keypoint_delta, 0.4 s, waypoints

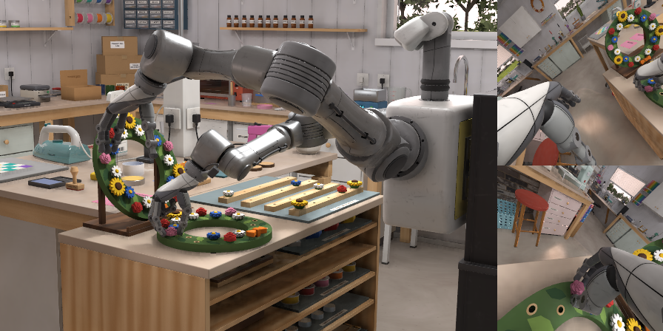R -191 521 1868, 0 100 0, -99 0 -10, 23, tips 15 30 134, 26 70 135, 6 68 134, -11 47 60. L -240 271 1594, 0 100 0, 84 0 -54, 104, tips 9 10 133, 25 -112 135, 6 -113 135, -11 -113 131. Base. Camera 1421, 0 19 98, 100 -1 0

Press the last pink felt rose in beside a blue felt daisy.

R501487500506501501494500500t500498500i500505500m500505500r500499500 L501499500500500501500499501 B500501500
